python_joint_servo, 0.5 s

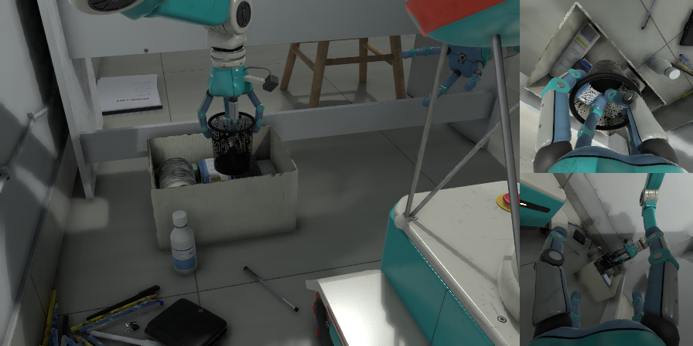R joints 55 17 -5 43 97 -101 -31, 491 -103 323, -36 93 -11, 92 37 15, 126, tips 0 -73 123, 72 0 123, 0 72 123, -72 0 123. L joints 60 48 -56 81 57 -71 44, 531 283 226, 0 -1 -100, -100 0 0, 0, tips 0 7 123, 44 0 126, 0 -7 124, -44 0 126. Torso joints 20. Camera -252 406 609, 83 -19 -52, -23 -97 -1
right.servo_j([0.957, 0.289, -0.083, 0.753, 1.685, -1.770, -0.535])
right.gripper.move(0.126)
right.move_thumb(0.000, -0.073, 0.123)
right.move_index(0.072, 0.000, 0.123)
right.move_middle(0.000, 0.072, 0.123)
right.move_ring(-0.072, 0.000, 0.123)
left.servo_j([1.050, 0.844, -0.974, 1.418, 1.001, -1.235, 0.761])
left.gripper.move(0.000)
left.move_thumb(0.000, 0.007, 0.123)
left.move_index(0.044, 0.000, 0.126)
left.move_middle(0.000, -0.007, 0.124)
left.move_ring(-0.044, 0.000, 0.126)
torso.move(0.020)

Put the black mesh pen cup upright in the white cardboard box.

right.servo_j([0.956, 0.289, -0.083, 0.754, 1.686, -1.770, -0.534])
left.servo_j([1.023, 0.661, -1.003, 1.060, 0.962, -1.048, 0.608])
left.move_index(0.036, 0.000, 0.126)
left.move_middle(0.000, -0.007, 0.123)
left.move_ring(-0.037, 0.000, 0.126)
